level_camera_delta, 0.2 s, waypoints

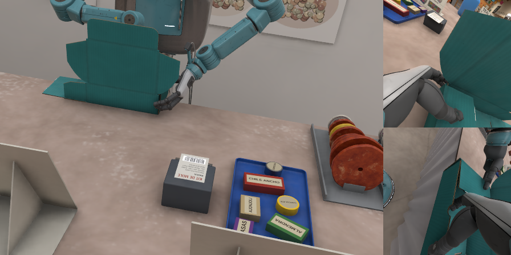R -161 708 1534, -46 88 6, 68 40 -62, 95, tips 16 -9 122, 21 95 127, 4 108 125. L -40 675 1387, -92 39 1, -19 -47 86, 74, tips 15 -2 124, 21 -91 126, 4 -91 125. Base. Camera 747, 6 50 87, 99 -12 0

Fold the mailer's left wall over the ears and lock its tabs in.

R497497502505499502491t499508503i501498500m500493501 L500502499500500500497t499497500i500500500m500500500
